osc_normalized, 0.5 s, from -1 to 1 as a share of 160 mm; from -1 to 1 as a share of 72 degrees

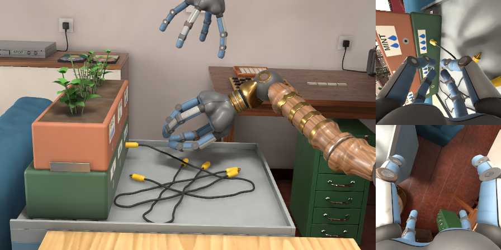R 712 -341 289, 32 -5 -95, -21 -98 -2, 195, tips 0 -110 179, 109 0 179, 0 109 179, -109 0 179. L 702 71 90, 85 13 -51, -24 -77 -59, 23, tips 0 21 178, 22 0 179, 0 -22 179, -22 0 179. Camera 495 1308 510, 13 -95 -30, -99 -14 3

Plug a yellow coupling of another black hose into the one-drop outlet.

[0.005, 0.001, -0.001, 0.000, 0.000, 0.000, -1.00, 0.000, 0.000, 0.000, 0.000, 0.000, 0.000, 0.000, 0.000, 0.000, 0.000, 0.000, 0.000, -0.655, 0.296, -0.005, -0.089, 0.346, 0.045, 0.75, 0.000, 0.009, 0.001, 0.000, 0.000, 0.000, 0.000, 0.000, 0.000, 0.000, 0.000, 0.000]
